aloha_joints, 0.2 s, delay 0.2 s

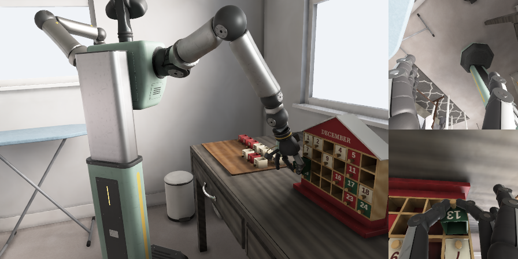R joints 57 132 -120 110 -10 -4 17, 79 -703 887, 27 -28 -92, 68 73 -3, 7, tips 0 -13 145, 23 77 145, 0 11 146, -23 78 145. L joints 8 132 0 125 -70 39 -141, 359 430 1197, 0 0 -100, 0 -100 0, 126, tips 0 76 145, 23 -74 147, 0 -74 147, -23 -74 147. Torso joints 795. Base. Camera -940 -756 1303, 88 41 -24, 40 -91 -5
[0.134, 2.307, 0.005, 2.177, -1.223, 0.677, -2.462, 1.00, 0.000, 0.076, 0.145, 0.023, -0.074, 0.147, 0.000, -0.074, 0.147, -0.023, -0.074, 0.147, 1.002, 2.301, -2.102, 1.920, -0.182, -0.067, 0.291, 0.05, 0.000, -0.013, 0.145, 0.023, 0.077, 0.145, 0.000, 0.011, 0.146, -0.023, 0.078, 0.145, 0.795, 0.000, 0.000, 0.000]

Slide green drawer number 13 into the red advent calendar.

[0.135, 2.306, 0.004, 2.178, -1.223, 0.677, -2.462, 1.00, 0.000, 0.076, 0.145, 0.023, -0.074, 0.147, 0.000, -0.074, 0.147, -0.023, -0.074, 0.147, 0.934, 2.239, -1.916, 1.891, -0.423, -0.027, 0.514, 0.00, 0.000, -0.003, 0.141, 0.023, 0.077, 0.145, 0.000, -0.004, 0.140, -0.023, 0.078, 0.145, 0.795, 0.000, 0.000, 0.000]
